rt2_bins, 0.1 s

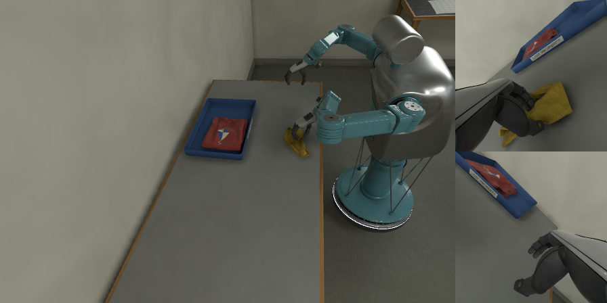R 540 -225 97, 0 1 -100, 100 1 0, 61, tips 15 9 124, 21 85 125, 4 84 125. L 488 138 27, 7 5 -100, -88 -48 -9, 33, tips 15 -24 125, 21 -72 125, 4 -71 125. Base. Camera 509 1142 962, 25 -65 -72, -97 -23 -12

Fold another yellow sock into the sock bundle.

0 128 128 128 128 128 128 94 128 128 128 128 128 128 128 128 128 128 128 128 128 128 128 188 128 126 128 128 129 128 128 129 128 128 128 128
